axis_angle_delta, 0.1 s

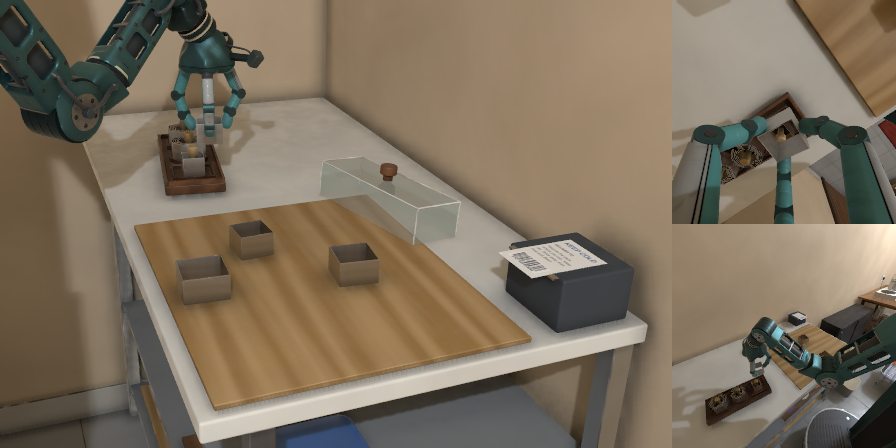R 548 -86 120, 0 -1 -100, -88 47 0, 45, tips 0 -32 152, 25 14 152, -28 16 152. Camera -629 -808 541, 85 35 -40, 39 -92 2

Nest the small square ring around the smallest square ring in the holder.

position: 0.5 3.3 -0.5; rotation: 0.11 -0.02 0.99 4.5; gripper: 3.0; thumb: 0.0 0.7 -0.2; index: -0.3 -0.3 -0.1; middle: 0.7 -0.8 -0.3
